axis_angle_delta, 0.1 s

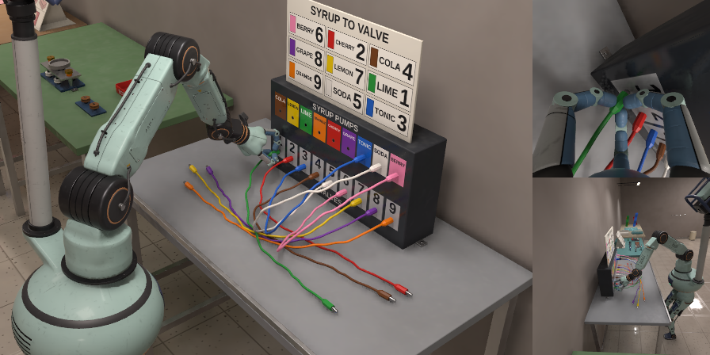R 650 232 71, 77 -2 -63, 29 -88 38, 12, tips 0 -16 132, 10 6 131, -13 7 132. Base. Camera -477 -1204 1101, 52 68 -52, 79 -61 0

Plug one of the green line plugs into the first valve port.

position: 0.4 0.0 0.1; rotation: -0.06 -1.00 0.01 3.6; gripper: 0.0; thumb: 0.0 1.0 -0.7; index: -0.2 -0.1 -0.1; middle: 1.1 -1.1 -1.0
base: 0.0 0.0 0.0
